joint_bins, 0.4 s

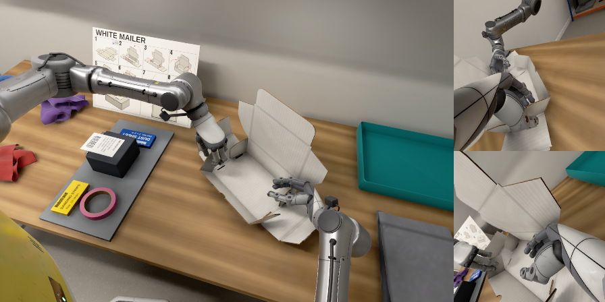R joints 32 29 -28 89 90 -56 40, 638 -31 90, -42 86 -28, 89 34 -29, 30, tips 15 27 135, 25 73 135, 7 74 136, -11 43 71. L joints 45 58 -53 112 86 -58 -35, 578 188 75, 7 3 -100, -6 100 3, 29, tips 15 -28 135, 26 -73 135, 7 -73 135, -11 -44 71. Torso joints 762. Base. Camera 233 -254 754, 45 48 -76, 75 -66 3

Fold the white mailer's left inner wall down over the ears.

128 128 128 127 128 128 128 74 128 128 128 128 128 128 128 128 128 128 128 128 128 128 128 128 128 128 128 28 129 122 128 128 135 128 128 135 128 128 128 128 128 128 128 128
